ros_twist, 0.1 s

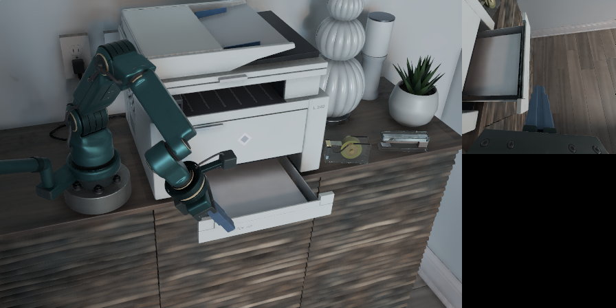R 345 -40 83, 29 46 -84, 63 -75 -19, 0. Camera 655 -710 749, -34 75 -56, 90 44 3

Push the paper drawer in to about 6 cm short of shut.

twist: {linear: {x: -0.008, y: 0.008, z: -0.096}, angular: {x: 0.15, y: 0.18, z: -0.11}}
gripper: {position: 0.000}
